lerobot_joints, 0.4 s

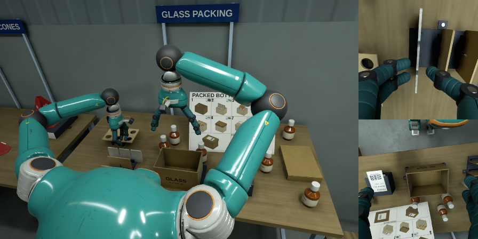R joints 111 50 -48 111 123 -112 7, 295 -78 1223, 0 0 -100, 0 100 0, 126, tips 0 -75 146, 12 74 147, -12 74 147. L joints 77 69 -59 106 -87 94 -123, 445 256 986, -1 0 -100, -100 -7 1, 22, tips 0 20 145, 12 -19 146, -12 -19 146. Torso joints 485. Base. Camera -282 -295 1681, 78 27 -57, 29 -96 -6
{"right_j1.pos": 111.5, "right_j2.pos": 50.3, "right_j3.pos": -48.0, "right_j4.pos": 110.8, "right_j5.pos": 123.4, "right_j6.pos": -111.8, "right_j7.pos": 6.5, "right_grip.pos": 100, "right_thumb_x.pos": 0.0, "right_thumb_y.pos": -74.9, "right_thumb_z.pos": 145.6, "right_index_x.pos": 11.5, "right_index_y.pos": 73.6, "right_index_z.pos": 146.7, "right_middle_x.pos": -11.5, "right_middle_y.pos": 73.6, "right_middle_z.pos": 146.7, "left_j1.pos": 76.7, "left_j2.pos": 69.0, "left_j3.pos": -58.9, "left_j4.pos": 105.5, "left_j5.pos": -87.5, "left_j6.pos": 93.9, "left_j7.pos": -122.9, "left_grip.pos": 17, "left_thumb_x.pos": 0.0, "left_thumb_y.pos": 19.8, "left_thumb_z.pos": 145.2, "left_index_x.pos": 11.5, "left_index_y.pos": -19.0, "left_index_z.pos": 146.4, "left_middle_x.pos": -11.5, "left_middle_y.pos": -19.0, "left_middle_z.pos": 146.4, "t1.pos": 484.5, "forward.pos": 0.0, "left.pos": 0.0, "turn_left.pos": 0.0}

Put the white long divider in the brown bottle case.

{"right_j1.pos": 111.4, "right_j2.pos": 50.3, "right_j3.pos": -48.0, "right_j4.pos": 110.9, "right_j5.pos": 123.4, "right_j6.pos": -111.8, "right_j7.pos": 6.5, "right_grip.pos": 100, "right_thumb_x.pos": 0.0, "right_thumb_y.pos": -74.9, "right_thumb_z.pos": 145.6, "right_index_x.pos": 11.5, "right_index_y.pos": 73.6, "right_index_z.pos": 146.8, "right_middle_x.pos": -11.5, "right_middle_y.pos": 73.6, "right_middle_z.pos": 146.8, "left_j1.pos": 72.5, "left_j2.pos": 67.4, "left_j3.pos": -61.4, "left_j4.pos": 105.4, "left_j5.pos": -91.9, "left_j6.pos": 89.3, "left_j7.pos": -123.4, "left_grip.pos": 12, "left_thumb_x.pos": 0.0, "left_thumb_y.pos": 15.4, "left_thumb_z.pos": 143.9, "left_index_x.pos": 11.5, "left_index_y.pos": -15.7, "left_index_z.pos": 145.2, "left_middle_x.pos": -11.5, "left_middle_y.pos": -15.8, "left_middle_z.pos": 145.2, "t1.pos": 484.7, "forward.pos": 0.0, "left.pos": 0.0, "turn_left.pos": 0.0}
